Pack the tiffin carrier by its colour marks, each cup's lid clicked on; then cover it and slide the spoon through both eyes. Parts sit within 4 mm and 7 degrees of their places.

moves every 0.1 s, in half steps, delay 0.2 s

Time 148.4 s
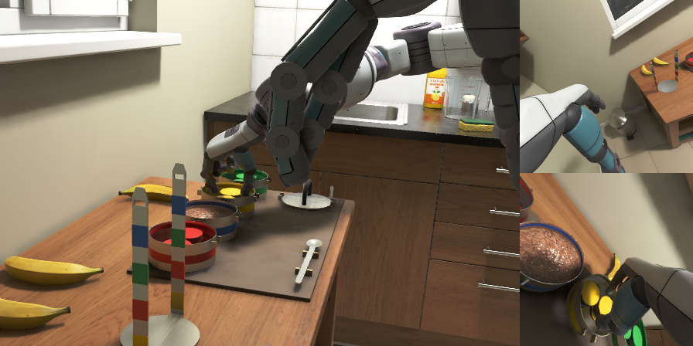C515 R487590566507594533402500522030t521524653i522593654m509556579e597514613 L525520339500600500599499489119t522514652i530370654m506370654e648490281

R500488500m500498509
Rm499500507
Rm499501505
hold
Rm500500502
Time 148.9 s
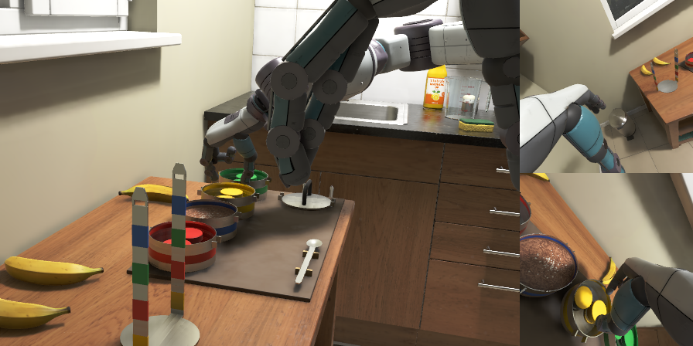C515 R487585565507594533402500522030t521523653i522593654m509554590e597513613 L525520339500600500599500489119t522514652i530370654m506370654e648490281

Rt500492501i500511499m500501506
Rt498471500i501529496m499516529
Rt499451491i501552484m497557547
Rt500449482i507548482m498588535
Rt501462478i504534481m499587507
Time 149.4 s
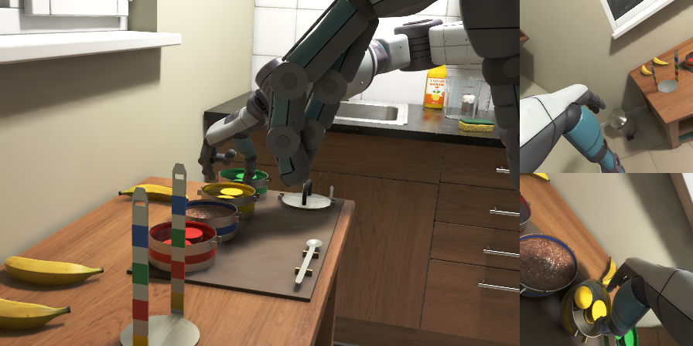C515 R487585565507594533402500522063t520504654i522614652m507562612e597513613 L525520339500600500599500489119t522514652i530370654m506370654e648490281

Rt499481485i506517489
Rt501493492m500522491
Rt501497496m500506497
R500500500498500501500
R500500500496494501500
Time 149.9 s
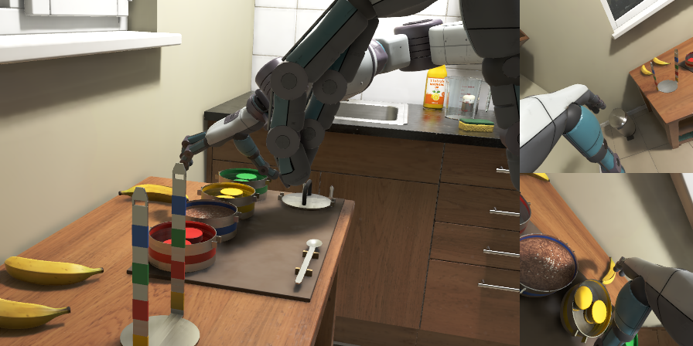C515 R487585565507594533402500522119t521457632i530660631m506659632e597513613 L525520339500600500599500489119t522514652i530370654m506370654e648490281

R502498499494486500500t500502501i500497502m500499502e518488509
R502498499489474499500t500506505i500494506m500495506
R502496499485462498500t500508509i500491508m500492508
R504498499480452496500t500511509i500490509m500489509
R504496501477448495500t500511509i500489509m500489509
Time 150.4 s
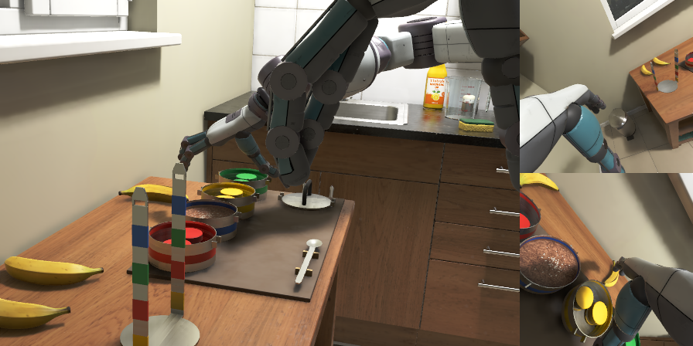C515 R487585565503596528400501507119t521459633i530656635m506657635e603511616 L525520339500600500599500489119t522514652i530370654m506370654e648490281

R503496501477446493500t500510507i500489509m500489509
R500496500477448493500t500507504i500488508m500489508
R498498501479452492500t500504502i500494504m500494504
R497500499482458491500t500503501i500494503m500494503e491498497
R497504499487468493500t500503502m500496502
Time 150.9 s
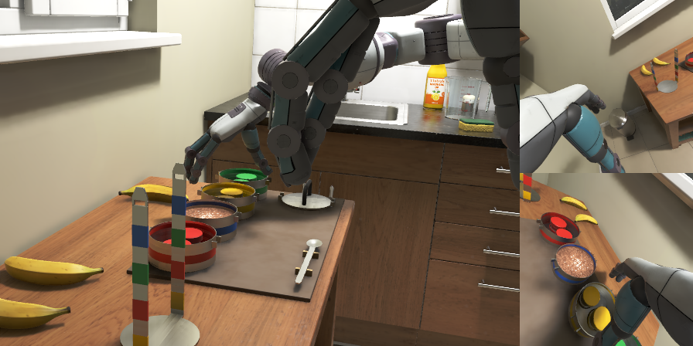C515 R487584564500599510409504459119t521474645i530639649m506640649e610509619 L525520339500600500599500489119t522514652i530370654m506370654e648490281

R497506499492480496500t500504502
R500510500495492497500t500500499i500498501m500499500
R500506500t500499499i500501500m500500501
R500504500499500498500t500501501m500501500
Rt500507503i500497501m500498501
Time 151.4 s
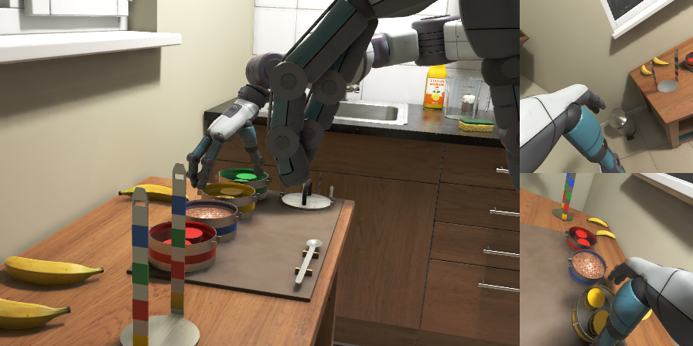C515 R487586563503600502420504440119t521479647i530634651m506635651e608510618 L525520339500600500599499489119t522514652i530370654m506370654e648490281

Rt500513504i500492502m500495500
Rt500500501i500501500m500499500
Rt500496500i500503499m500502500
Ri500504499
hold
